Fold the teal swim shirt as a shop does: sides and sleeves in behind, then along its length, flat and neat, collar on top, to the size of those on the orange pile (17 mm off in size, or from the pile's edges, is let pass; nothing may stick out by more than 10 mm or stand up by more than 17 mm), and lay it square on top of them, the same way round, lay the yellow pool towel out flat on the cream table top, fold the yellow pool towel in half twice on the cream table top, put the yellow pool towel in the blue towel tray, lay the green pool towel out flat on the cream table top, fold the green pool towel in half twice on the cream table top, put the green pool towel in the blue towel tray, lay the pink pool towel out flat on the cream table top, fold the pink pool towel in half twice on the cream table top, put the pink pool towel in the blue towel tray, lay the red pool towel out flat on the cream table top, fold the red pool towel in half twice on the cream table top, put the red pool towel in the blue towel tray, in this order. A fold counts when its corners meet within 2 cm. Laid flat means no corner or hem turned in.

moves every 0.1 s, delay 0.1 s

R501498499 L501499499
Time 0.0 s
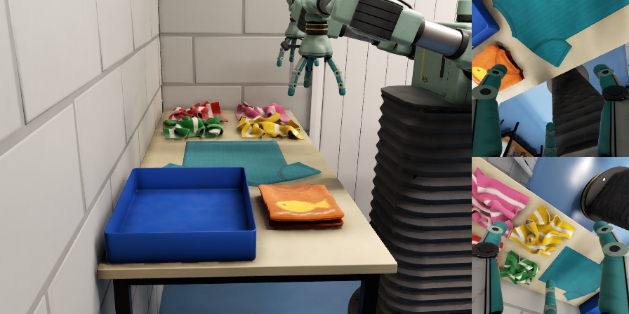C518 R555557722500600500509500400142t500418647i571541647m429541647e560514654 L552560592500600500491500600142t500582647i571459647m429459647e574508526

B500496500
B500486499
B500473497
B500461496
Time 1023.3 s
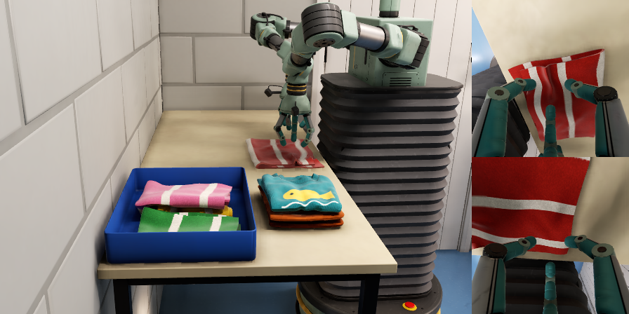C518 R547605668500600500535500594053t500466646i530518646m470517647e524525732 L542606618499600500408499461053t500535647i530482647m470483646e550514557

R506498478500474500500 L484497496500490500500
R506498477500475500500 L484497496500491500500
R506498476499475500500 L483497496500491500500
R507498475499475500500 L484498497500491500500
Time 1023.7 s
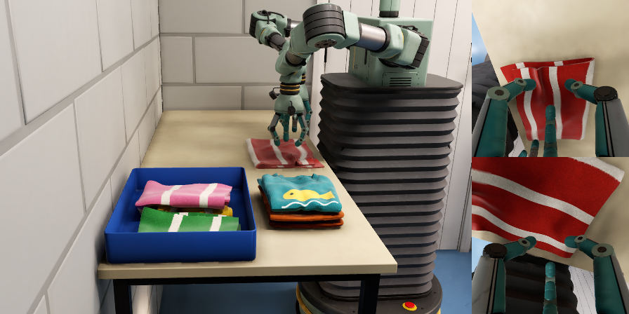C518 R549605661500600500508500600053t500466646i530518646m470517647e523523723 L537605617500600500413500451053t500535647i530482647m470483646e551514556

R507498475499475500500 L484498497500491500500
R507498474500476500500 L484498497500491500500
R507498474500477500500 L485498497500491500500
R508498473500477500500 L485498497500491500500
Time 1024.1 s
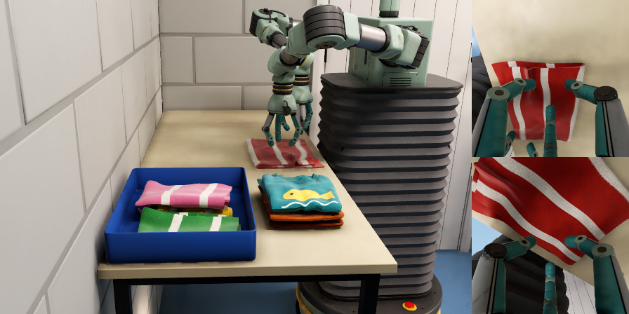C518 R550604653500600500481500598053t500466646i530518646m470517647e523521714 L531605616500600500418500443053t500535647i530482647m470483646e551515555

R507499473500478500500 L486498498499491501500e497499504
R508499473499478500500 L486498499499492501500e497499503
R507500472499479500500 L487498499500492501500e497499504
R508501471499480500500 L488498499500492500500e497500504
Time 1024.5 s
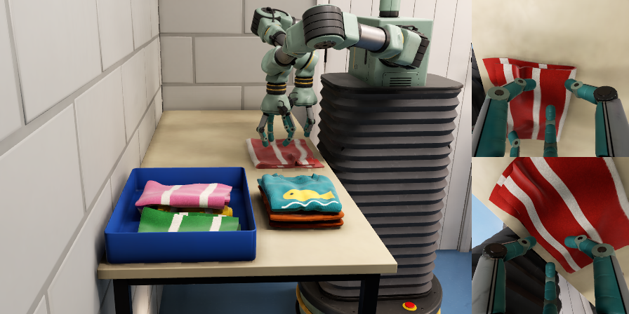C518 R552604644500600500457500590053t500466646i530518646m470517647e525520704 L526605615499600500424499435053t500535647i530482647m470483646e550515556

R508502470500482500500 L489499499500493500500e497501504
R508504469500483500500 L490500500500493500500e497504503
R508504470500484500500 L491502501500494500500
R508504471499485500500 L493504502500494500500
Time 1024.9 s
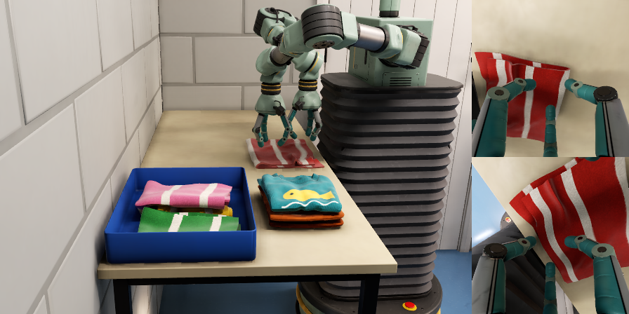C518 R554606634500600500440500580053t500466646i530518646m470517647e527520694 L523605614500600500429500429053t500535647i530482647m470483646e550515557

R507504473499486500500 L494505502500495500500
R507504475499487500500 L494506503500495500500
R506504478500489500500 L495506503500496500500
R506503481500491500500 L496505503500496501500
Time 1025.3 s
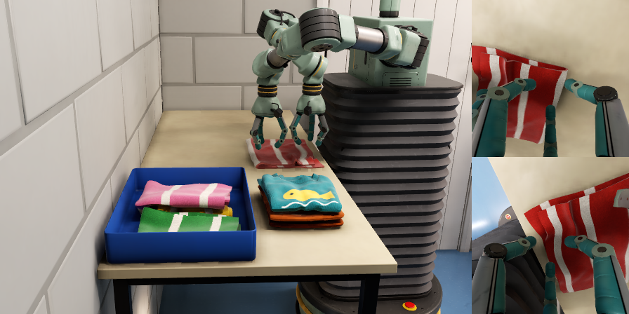C518 R556607625501600500428500570053t500466646i530518646m470517647e529521685 L520607614500600500434500425053t500535647i530482647m470483646e549517558

R504501488500494500500 L498503502
R503500494
L500499501499500500500
hold
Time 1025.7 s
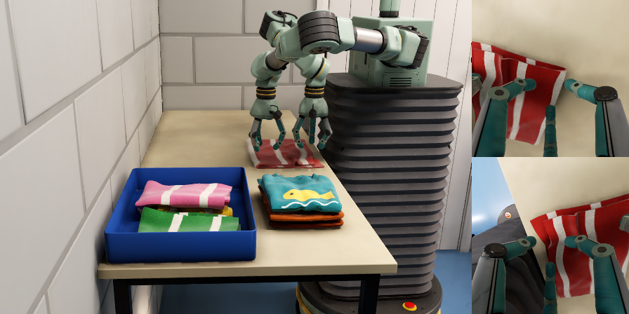C518 R557608621501600500424500565053t500466646i530518646m470517647e531522680 L519608615499600500436500424053t500535647i530482647m470483646e548518558

L501499501
L501499501500500500500
hold
R498499500 L498498500
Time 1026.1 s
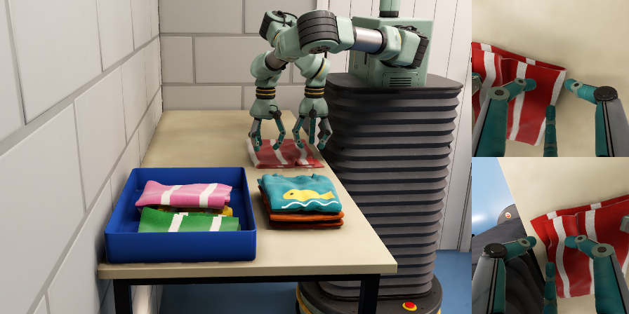C518 R557608621501600500424500565053t500466646i530518646m470517647e531522680 L519608615500600499435499424053t500535647i530482647m470483646e548518559

R495499499500499499500 L495498500
R492499498500499498500 L491498500
R491499498500500497500 L489498500
R489499498501500497500 L488497500
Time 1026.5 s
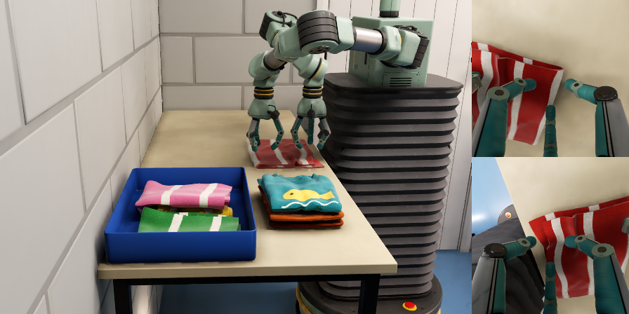C518 R556608620502600500423501564053t500466646i530518646m470517647e531522680 L517608615500600500435500424053t500535647i530482647m470483646e547518559

R488499497501500496500 L487497500
R488500497501500496500 L486497500
R488501497501500496500 L485498500
R488501497501500496500 L485498500
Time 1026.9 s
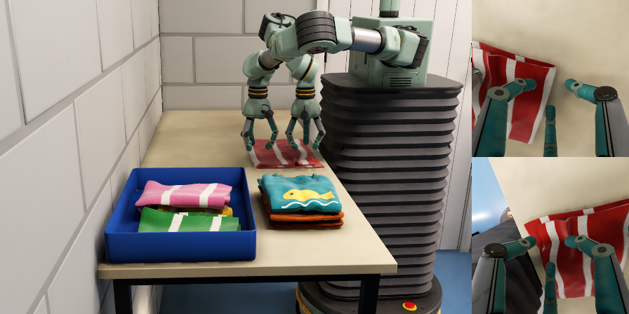C518 R552608619506600501423504564053t500466646i530518646m470517647e531523681 L513608614500600500435500424053t500535647i530482647m470483646e547518560

R489501497501500495500 L486498500500500500500
R491502497501500495500 L486498499
R493503498501500495500 L487498499
R494505498501500495500 L488498499
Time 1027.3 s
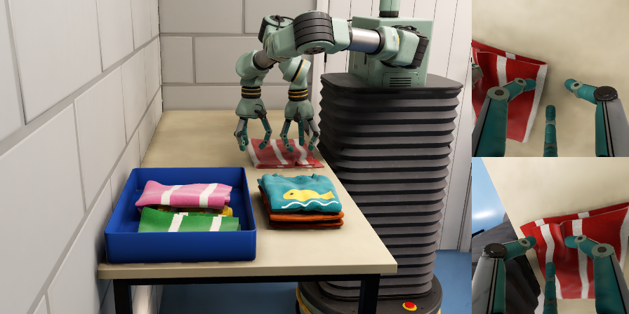C518 R548609618512599503424507564053t500466646i530518646m470517647e530526681 L508607614500600500435500424053t500535647i530482647m470483646e545519562

R496508499501500494500 L488498500
R497510499501500495500 L490498500
R498511499501500495500 L492499501
R501511500
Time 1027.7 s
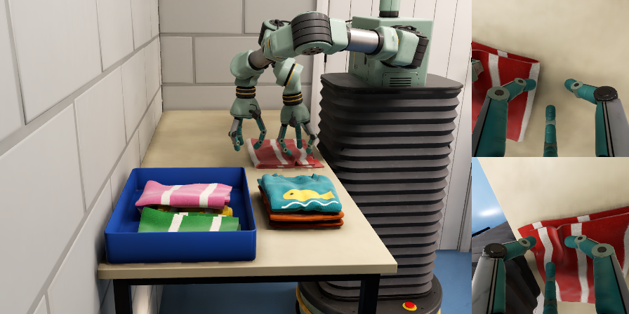C518 R547612617518598504424511564053t500466646i530518646m470517647e530529681 L504607613500600500435500424053t500535647i530482647m470483646e544519564

R505510500 L500499501
R510508501 L503498501
R513505501 L506498501
R516504502 L507498501
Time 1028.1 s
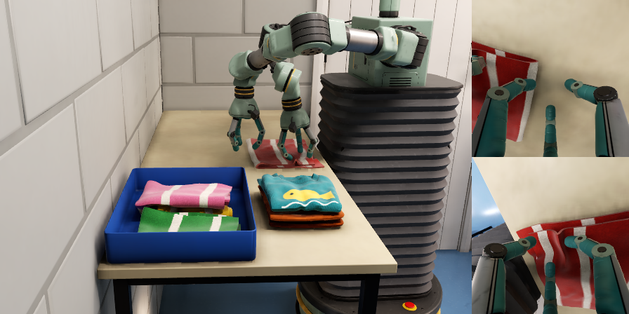C518 R548616617520598505425512564053t500466646i530518646m470517647e531532680 L503608614500600500435500424053t500535647i530482647m470483646e544519564

R516503502 L508499501
R516502502 L508499502
R516501502 L509499502
R515500502 L509499502
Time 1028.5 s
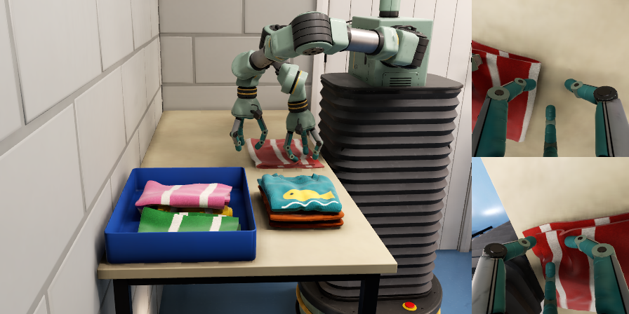C518 R553617617520598504425512564053t500466646i530518646m470517647e531533679 L505608614500600500436500424053t500535647i530482647m470483646e545519563

R515499502 L509499501
R514499502 L509499501
R514499502 L509499502
R513499502 L509500502
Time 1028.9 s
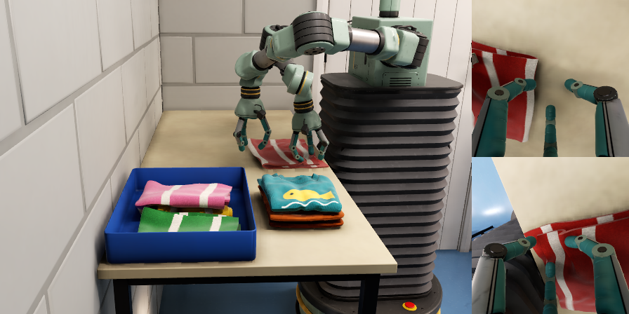C518 R557617617520598505424512564053t500466646i530518646m470517647e531533679 L508608614500600500435500424053t500535647i530482647m470483646e545519562

R512499501i499499500 L509500502
R511499501 L508500502
R511499501 L508499501
R510499501 L507499501
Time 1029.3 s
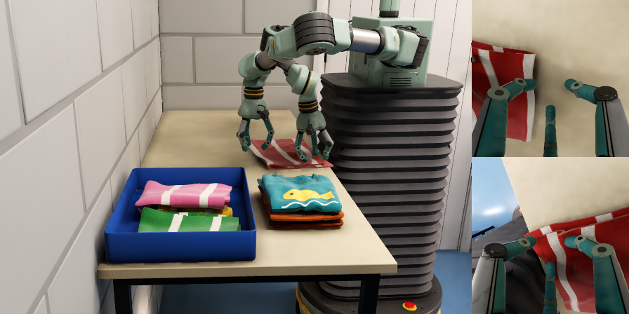C518 R561617617520598504425512564053t500466646i530517646m470517647e532534678 L510608614500600500435500424053t500535647i530482647m470483646e546519561

R509499501 L507499501
R508499501 L506499502
R507499501 L505499502
hold
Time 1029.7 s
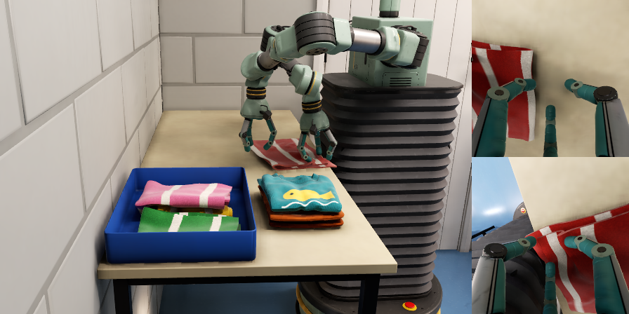C518 R563617617520598504425512564053t500466646i530517646m470517647e532534677 L512608614500600500436500424053t500535647i530482647m470483646e546519561

Ri500499501
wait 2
Ri500499500
hold
L502498501
Ri501499499
hold
